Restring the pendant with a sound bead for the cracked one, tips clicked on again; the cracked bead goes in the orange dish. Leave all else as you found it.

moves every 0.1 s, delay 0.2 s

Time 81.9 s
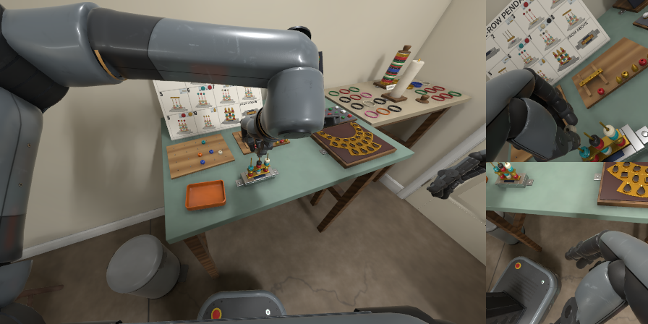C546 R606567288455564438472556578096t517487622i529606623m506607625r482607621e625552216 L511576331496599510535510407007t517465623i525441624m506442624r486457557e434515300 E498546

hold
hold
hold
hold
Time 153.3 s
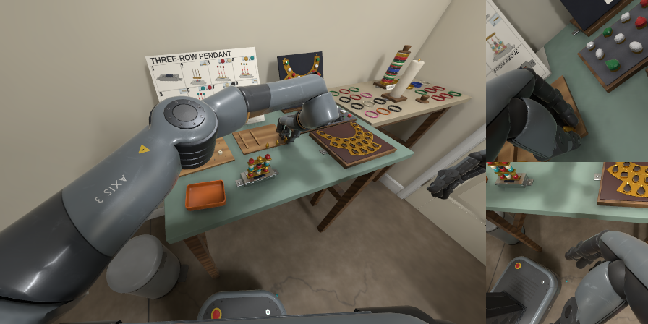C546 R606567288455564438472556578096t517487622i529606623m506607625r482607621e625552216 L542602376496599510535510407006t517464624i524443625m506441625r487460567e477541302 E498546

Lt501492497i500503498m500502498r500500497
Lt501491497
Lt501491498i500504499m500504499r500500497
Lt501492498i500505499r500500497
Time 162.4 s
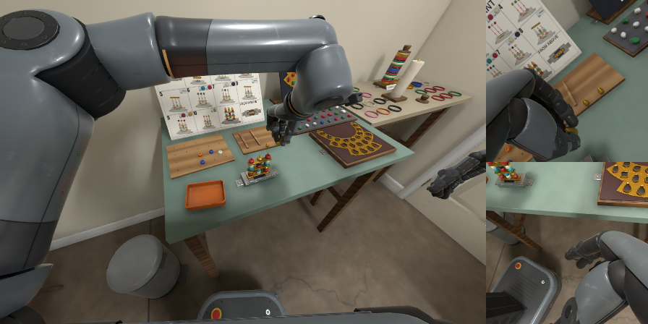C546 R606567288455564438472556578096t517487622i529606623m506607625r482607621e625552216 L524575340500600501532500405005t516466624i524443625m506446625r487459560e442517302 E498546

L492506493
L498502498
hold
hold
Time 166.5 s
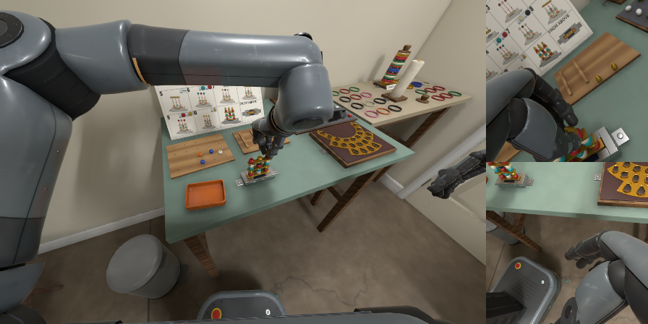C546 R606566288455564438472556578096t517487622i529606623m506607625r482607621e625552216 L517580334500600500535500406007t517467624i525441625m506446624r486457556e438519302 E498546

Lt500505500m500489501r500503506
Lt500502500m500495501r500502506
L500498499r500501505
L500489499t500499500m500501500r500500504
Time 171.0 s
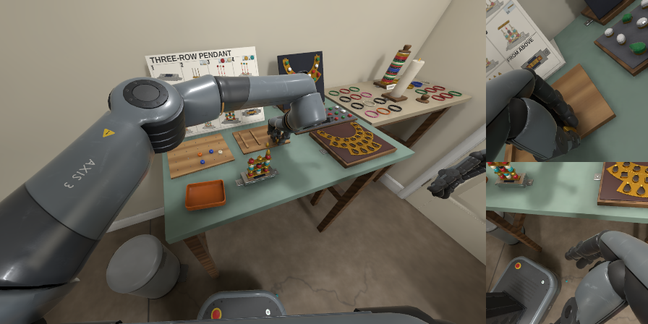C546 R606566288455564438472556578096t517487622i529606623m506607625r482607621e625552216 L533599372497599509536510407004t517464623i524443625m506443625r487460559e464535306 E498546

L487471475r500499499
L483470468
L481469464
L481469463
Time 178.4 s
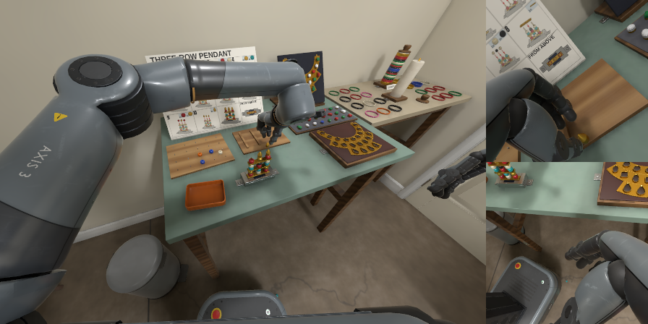C546 R606566288455564438472556578096t517487622i529606623m506607625r482607621e625552216 L523593367496599509535510407021t516472624i525434625m506434625r487460566e452529306 E498546

L499518503
L499520502
L500516501
L500509499
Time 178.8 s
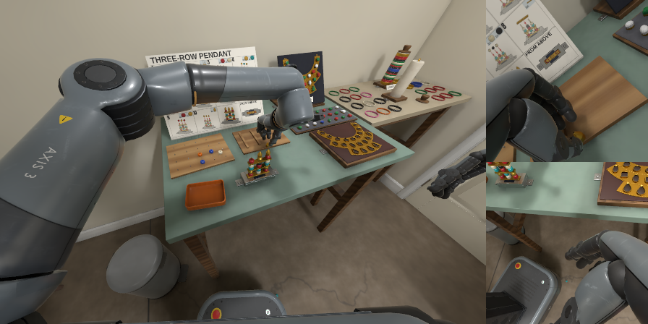C546 R606566288455564438472556578096t517487622i529606623m506607625r482607621e625552216 L523598368496599510535510407018t517470624i525436625m506436625r487460566e452532307 E498546

hold
L500500500
Lt500497500i500504500m500503500
Lt500495500i499506500m500506500
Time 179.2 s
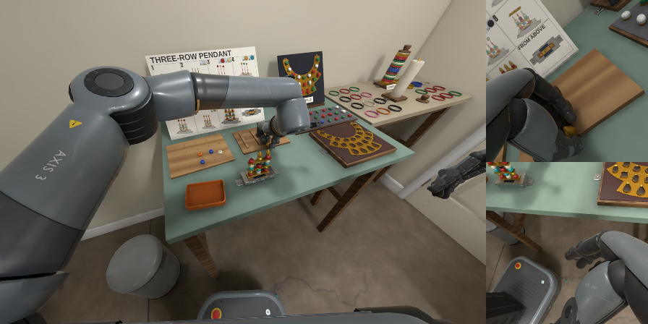C546 R606566288455564438472556578096t517487622i529606623m506607625r482607621e625552216 L523601368496599510535510407018t517470624i525436625m506436625r487460566e453533307 E498546

Lt500495500i499506500
Lt500495500i499506500m500506500
Lt500495500i499506500m500506500
Lt500499499i500504499m500501499
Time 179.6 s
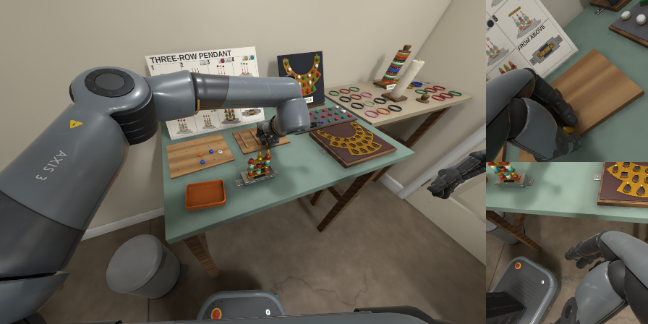C546 R606566288455564438472556578096t517487622i529606623m506607625r482607621e625552216 L523602368496599510535510407007t517466624i524442625m506442625r487460566e453533307 E498546

Lt500495498m500502498
Lt501491497i500503498m500503498r500500497
Lt501492498i500502499m500502499
Lt501494498r500500497
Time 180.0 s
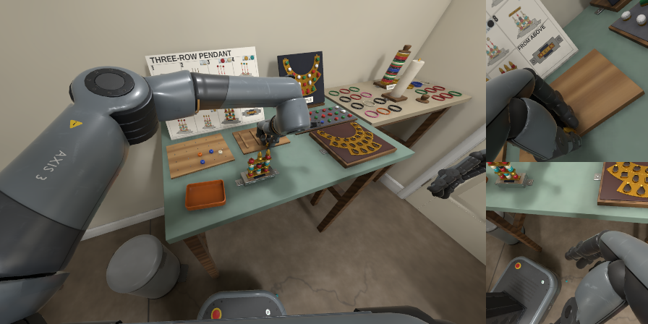C546 R606566288455564438472556578096t517487622i529606623m506607625r482607621e625552216 L523602368496599510535510407005t517465624i524444625m506443624r487460566e453533307 E498546

Lr500500497
Lr500500497
hold
L499499500
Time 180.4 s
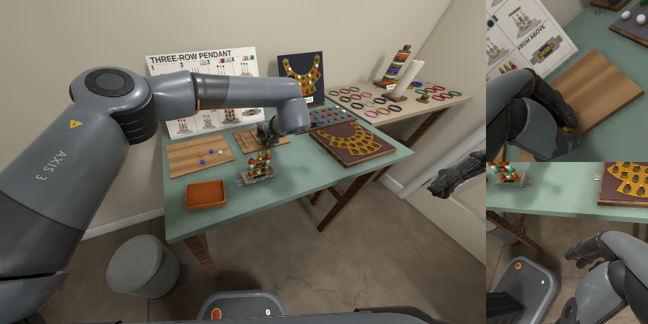C546 R606566288455564438472556578096t517487622i529606623m506607625r482607621e625552216 L523602368496599510534510407005t517464623i524444625m506443625r487460562e453533307 E498546

L499496500r500499499
L500490500
L500482499
L499475496500499500500
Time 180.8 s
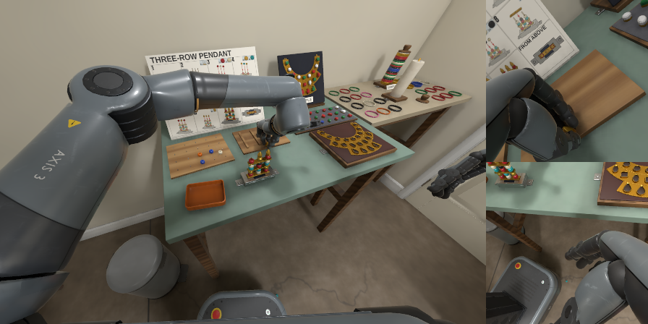C546 R606566288455564438472556578096t517487622i529606623m506607625r482607621e625552216 L523600368496599510534510407005t517464623i524444625m506443625r487459560e452532307 E498546

L494472487
L490470478
L487469470
L485468467t501494499i500503499m500503499r500500499
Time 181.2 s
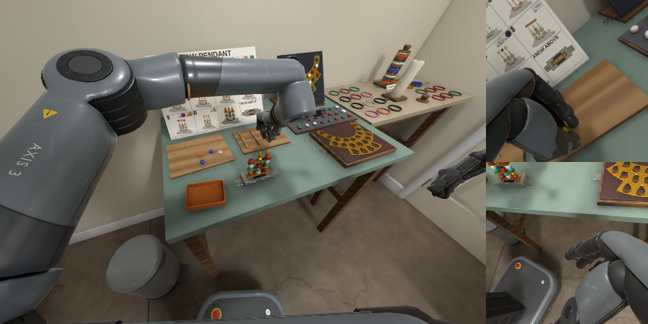C546 R606566288455564438472556578096t517487622i529606623m506607625r482607621e625552216 L521588363496599510535510407005t517464623i524444625m506443625r487459560e448525305 E498546

L484468465i500504498m500504498r500499499
L484470464t501493498r500499498
L482478460i500504499
L481487457e476490491
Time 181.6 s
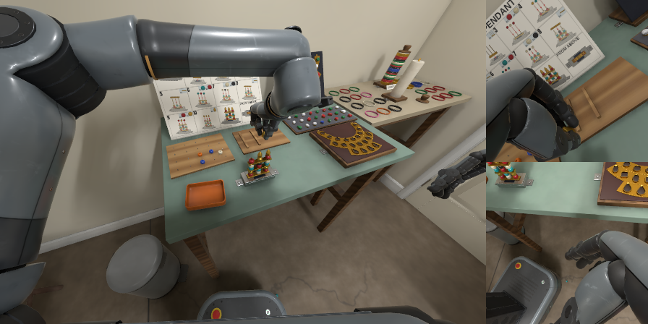C546 R606566288455564438472556578096t517487622i529606623m506607625r482607621e625552216 L514575348497599510535511407005t517464624i524444624m506443624r487458559e438516301 E498546

L482496460r500500499
L485503466
L490511478
L496516490
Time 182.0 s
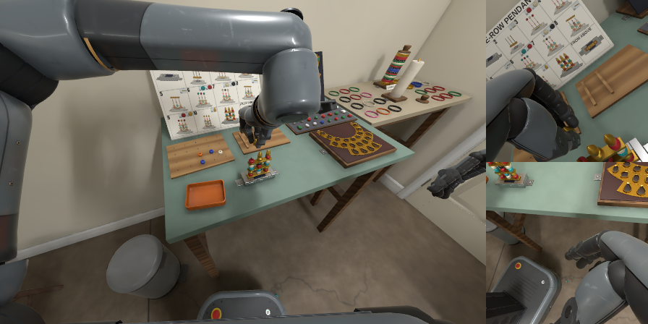C546 R606566288455564438472556578096t517487622i529606623m506607625r482607621e626552216 L507572332497599510535511407004t517464623i524444625m506443624r487458558e429513298 E498546

L499512498
L500504500
hold
hold
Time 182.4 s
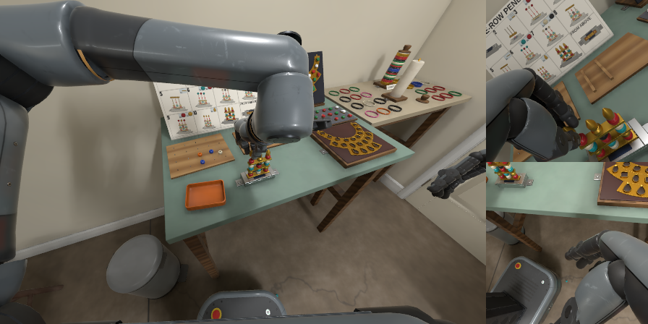C546 R606566288455564438472556578096t517487622i529606623m506607625r482607621e625552216 L506576329496599510535510407004t517464623i524444625m506443624r487458557e429514298 E498546

L500502500
L500505501
L500507501
L499507500
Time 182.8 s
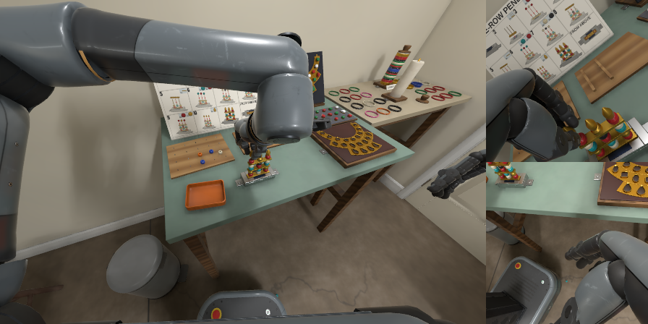C546 R606566288455564438472556578096t517487622i529606623m506607625r482607621e625552216 L506577329496599509535510407004t517464623i524444625m506443624r487458557e429514298 E498546

L499506500
L500505500
hold
L500502500
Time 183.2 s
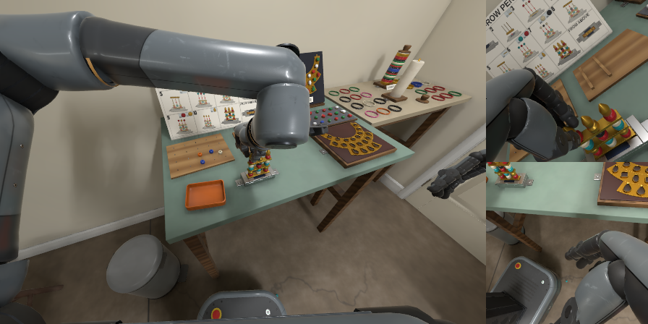C546 R606566288455564438472556578096t517487622i529606623m506607625r482607621e625552216 L506580329496599510535510407004t517464623i524444625m506443624r487458557e429515299 E498546

hold
L500501500500501500500
hold
Lt501492498i500505498
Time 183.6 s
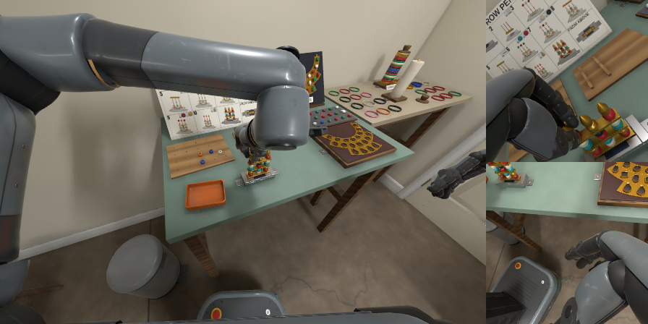C546 R606566288455564438472556578096t517487622i529606623m506607625r482607621e625552216 L506580329496599510535510407004t517464623i524444625m506443624r487458557e429515299 E498546

Lt501486496i499507497m500506498
Lt502484495i499508497m500507497
Lt502484494
Lm500508497r500499499
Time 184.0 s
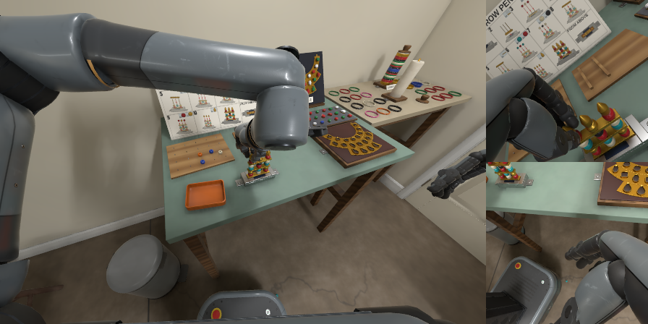C546 R606566288455564438472556578096t517487622i529606623m506607625r482607621e625552216 L506580329496599510535510407003t517463623i524445624m506443624r487458557e429515299 E498546

hold
Li499509497
L500501500
L500503500
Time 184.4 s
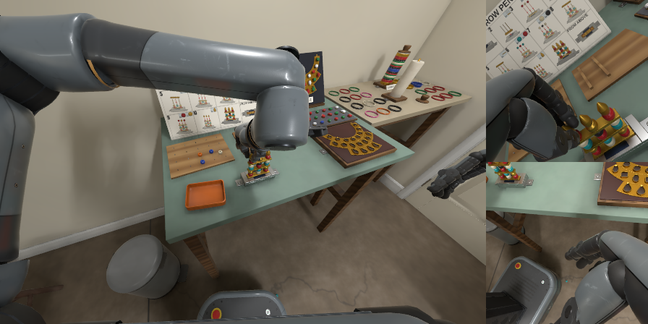C546 R606566288455564438472556578096t517487622i529606623m506607625r482607621e625552216 L506580329496599510535510407002t517463623i524444625m506443625r486457557e429515299 E498546

L500505500
L500507500
L500508500
L500508500
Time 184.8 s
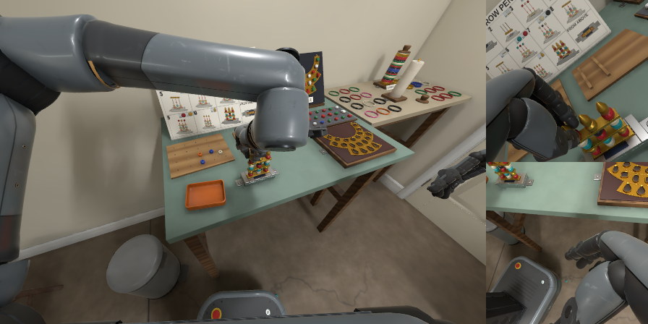C546 R606566288455564438472556578096t517487622i529606623m506607625r482607621e625552216 L506581329496599510535511407002t517463623i524445625m506444625r486457556e429516299 E498546

hold
hold
hold
L499504501t500486495
L499500501
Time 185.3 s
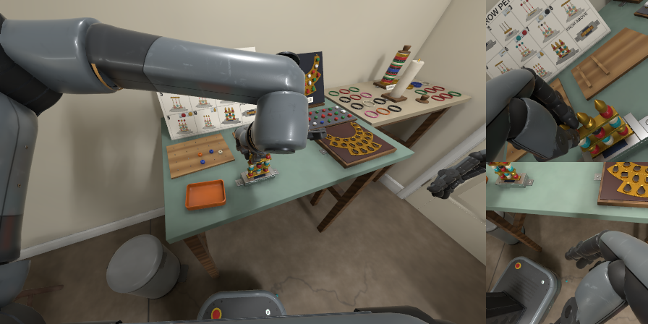C546 R606566288455564438472556578096t517487622i529606623m506607625r482607621e625552216 L506581329496599510535511407001t518462623i524446624m506443625r486457556e429516300 E498546

L499497500
L500497500
hold
hold
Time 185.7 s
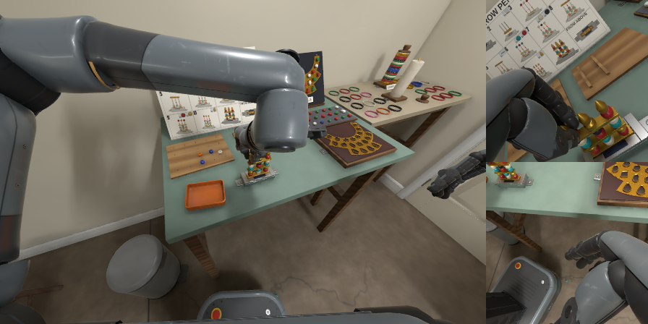C546 R606566288455564438472556578096t517487622i529606623m506607625r482607621e625552216 L506581329496599509535510407001t518462623i524446624m506443625r486457556e429516299 E498546

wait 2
L499499500
L499501500t500489497i500505498m500507497
Lt500496499i500502499m500502499
Lt500501500i500499500m500499500
Li500499500m500498500
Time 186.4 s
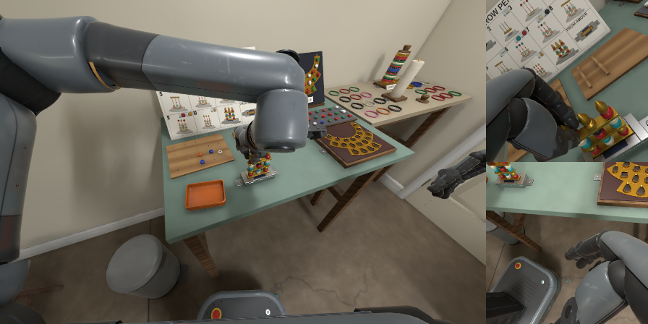C546 R606566288455564438472556578096t517487622i529606623m506607625r482607621e625552216 L506581329496599510535510407003t518463623i524445625m506443625r486457556e429516299 E498546

Lt500502500i500498500m500498500
Lt500502500i500497500m500498500
Lt500506500i501492500m500494500r500501502
Lt499508500i501489500m500493500r500501505
Lt499506500m500495500r500501505
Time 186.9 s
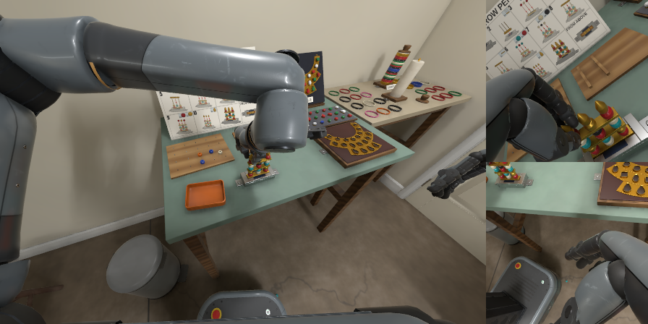C546 R606566288455564438472556578096t517487622i529606623m506607625r482607621e625552216 L506581329496599510535510407008t518466623i524443625m506440625r486457556e429516299 E498546

Lt499502500i500496500r500501505
L501498500i500501500r500501505
L500490500i500501500r500501504
L500481499t500503500i500498500m500497499r500501503
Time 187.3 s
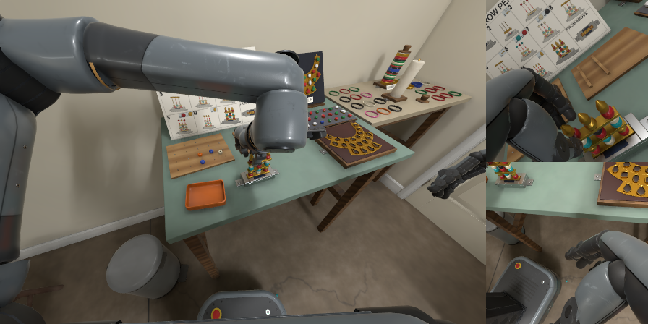C546 R606566288455564438472556578096t517487622i529606623m506607625r482607621e625552216 L506581329496599510535510407022t517472623i525433625m506434625r487458562e429516299 E498546

L498474498t500509500i501492500m500492499
L496471497t500514500i501487500m500486500
L491468493t500517500i502483500m500483500
L486468489t500514500i501487500m500487500
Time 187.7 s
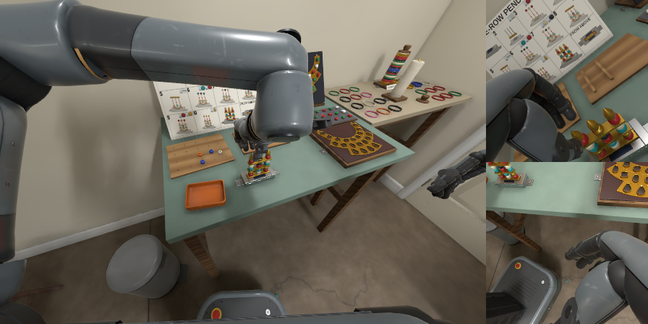C546 R606566288455564438472556578096t517487622i529606623m506607625r482607621e625552216 L505572329496599510534510407031t517477623i526429625m506429624r487460566e427512296 E498546

L485471488
L487478490
L493489495
hold
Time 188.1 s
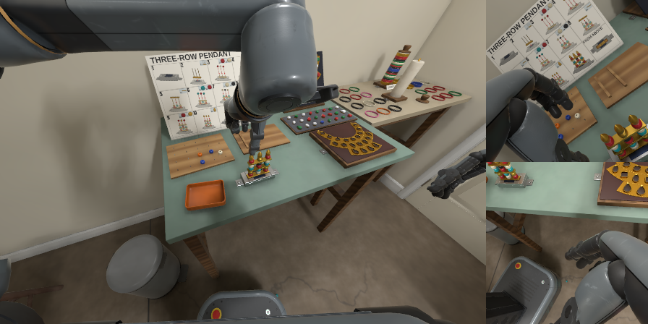C546 R606566288455564438472556578096t517487622i529606623m506607625r482607621e625552216 L500560325496599510534511407061t516492623i527415625m506414624r487460566e421508291 E498546

L500500500
hold
hold
Rr500499500
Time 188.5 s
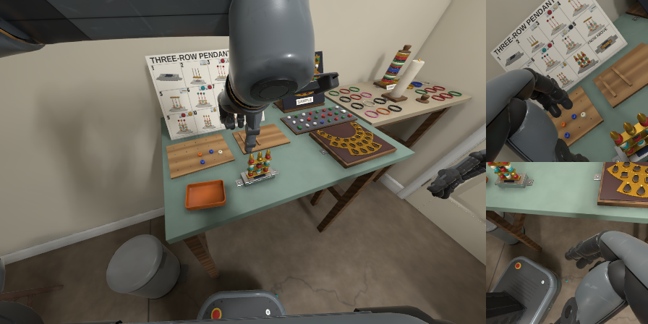C546 R606566288455564438472556578096t517487622i529606623m506607625r482607621e625552216 L499558324496599510534510407063t516493623i527414625m506414624r487460566e420508291 E498546

Rr502480501
Rr504448488
Rr505437459
Rr503457448
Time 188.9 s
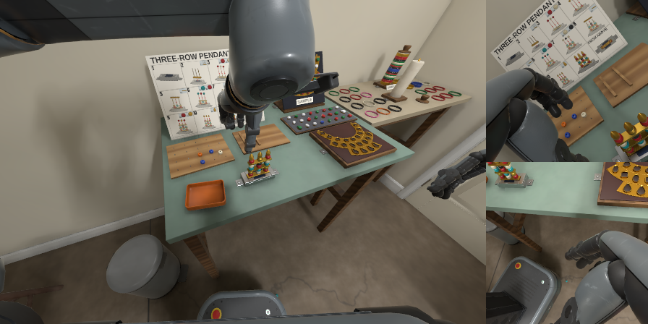C546 R606566288455564438472556578096t517487622i529606623m506607625r483595622e625552216 L499558324496599510534510407063t516493623i527414625m506414624r487460566e420508291 E498546

Rr501484459
hold
Rr500500494
R500502500t500502501i500498501m500497500 L499499502
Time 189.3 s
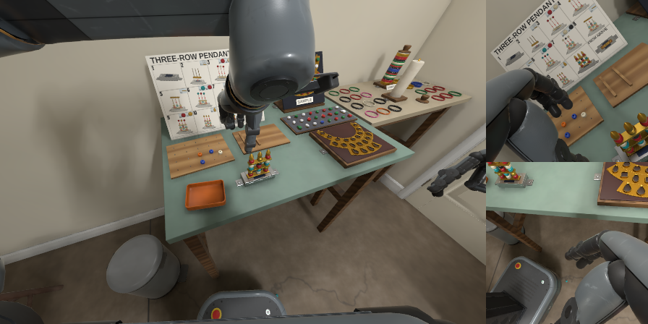C546 R606566288455564438472556578096t517487622i529606623m506607625r487540570e625552216 L499558324496599510534510407063t516493623i527414625m506414624r487460566e420508291 E498546

R499510502502499499500t500508502i499492501m500492500 L495494508
R498521504504498498500t500511502i499489501m500488500 L491488515499501500500
R497533507507497497500t500510501i499488500m500488500 L488484520498501499500
R496542509509497496500t500512500i499489500m500488500e497510488 L487483522498501499500
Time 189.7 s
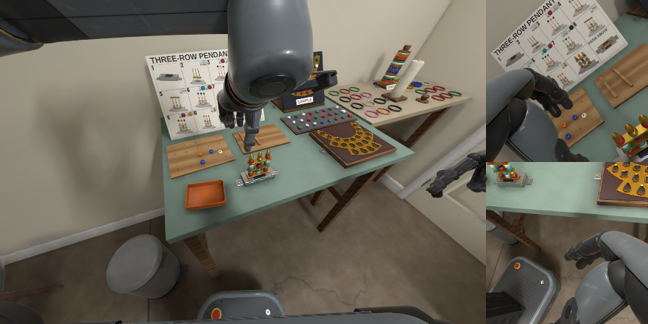C546 R606570289457566439472555579093t517492623i528600625m506602625r487540567e625554215 L497556326496599510534510407063t516493623i527414625m506414624r487460566e418508290 E498546

R496548509510497495500t500510500i499488500m500488500e496512487 L487482523499502500500
R497550509510496495500t500510500i499488500m500488500e496522492 L487482522499502500500
R497551509511496495500t500511500i499488500m500488500e495525492 L486481522499502499500
R496550510511496495500t500510500i499488500m500488500 L487481523499502499500
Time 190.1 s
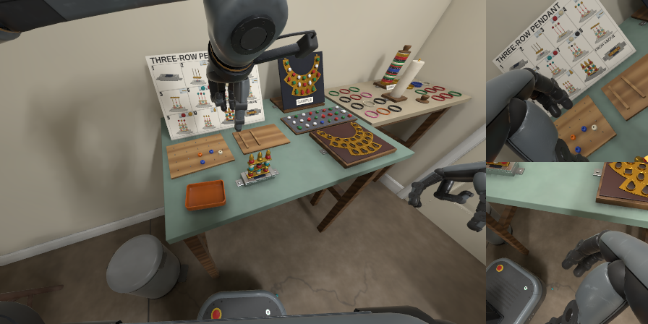C546 R605588292464576445471547584064t517505624i527585625m506586625r487540567e624560211 L492548335497600507532508406063t516493623i527414625m506414624r487460566e414509288 E498546

R495551509511496495500t500510500i500495500m500490500 L486482523499501499500
R495551508511496494500t500509500i500495500m500495500 L487482523499501500500
R494552504511496494500t500502499 L487482522499502500500
R493552501511496495500t501513497i499489498m500492498r500500498e492510485 L487482522499502500500
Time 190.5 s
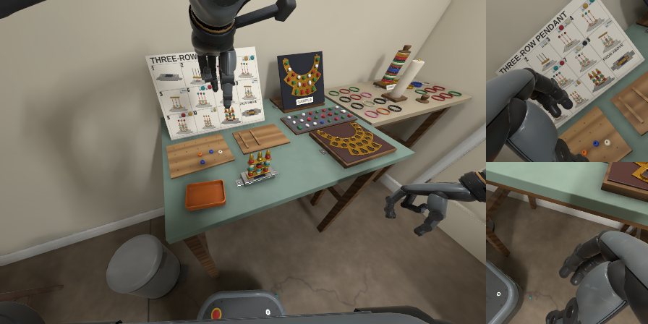C546 R603611297473585456468535588039t517517624i526574625m506573625r487540567e622567208 L486541345498600505530505405063t516493623i527414625m506414624r487460566e412509287 E498546

R491552497511496495500t500503500i500499500m500499500r500499500e491509485 L486482523499501499500
R490551494511496495500t500510499i500496499m500495499r500500499e491507485 L487482523499501499500
R489551490509497495500t499497501i500504501m500503501r500500501e490509484 L487482523498502499500
R488550487508498496500e489510485 L487482522
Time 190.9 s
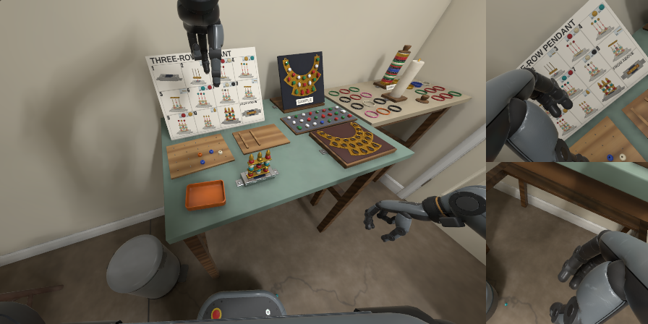C546 R600634297482593468464524590026t517526623i525568624m506568624r487540566e619571202 L480533355499600503528503404063t516493623i527414625m506414624r487460566e412509288 E498546

R487549483507498497500 L488483520499501500500
R486547480507498497500 L490486517499501500500
R485546477507497496500 L494492510500501500500
R484545475507497496500
